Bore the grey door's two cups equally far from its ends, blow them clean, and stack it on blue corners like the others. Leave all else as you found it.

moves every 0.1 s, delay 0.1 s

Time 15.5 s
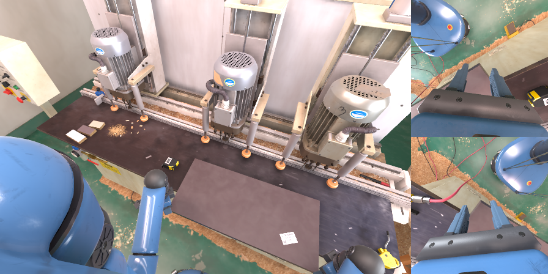C549 R603710273500600500408500461050e547658215 L457710332500600500461500592050e454657252 E524549

R498520500 L501520499
R497515501 L502515500
R497508503 L504509501
R497504506 L506504502
R497502508 L508502503
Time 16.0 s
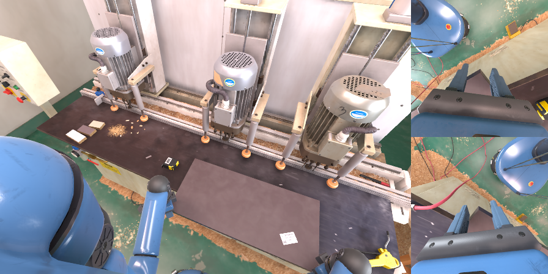C549 R601719274500600500408500461050e547658215 L458719332500600500461500592050e454657252 E524549

R501501511 L509501510
R505500515500500500500 L511500517500501500500
R508500522 L514500524
R510500527501501501500 L517500530
R512500529 L519501533500502499500
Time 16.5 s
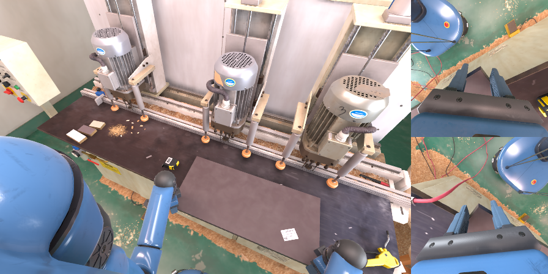C549 R604720280501600499408500462051e552658220 L462719339499600500461500592050e455658260 E524549

R512499529 L519500533
R512498529500500500500 L518499533
R511499528500501500500 L518499532501502499500
R510498526 L517499529
R509498523 L515498525
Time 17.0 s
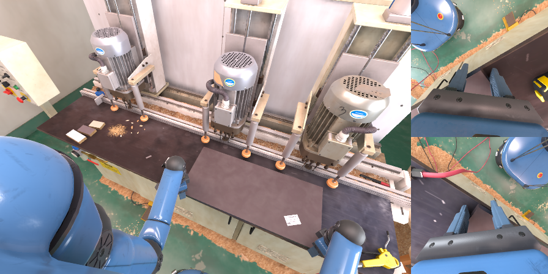C549 R611720295500600499406500465051e563657234 L471720357499600500463500593051e458657280 E524549

R507498519 L513498521
R505499515502500500500 L510499516
R502499509 L507499509500502499500
hold
hold
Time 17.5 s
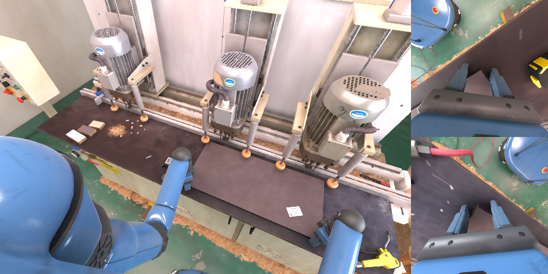C549 R614720302501600500406500465051e566655238 L475720365499600500464500593050e459655287 E524549

hold
R501499507 L505499505
R503499512 L507499509
R504499514 L508499512
R504500514 L508499512
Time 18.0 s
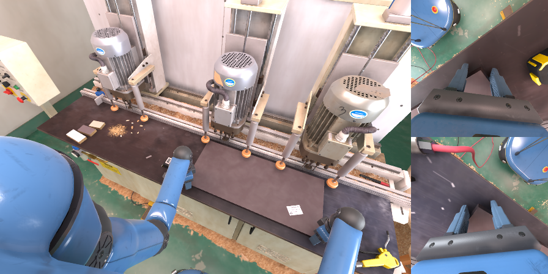C549 R615720304500600500406500465051e567655241 L476720367500600500464500593050e460655290 E524549

R504499513 L508499511
R503499511 L507499509
R502499509 L506499508
R501499509 L505499507
R501499509 L505499507
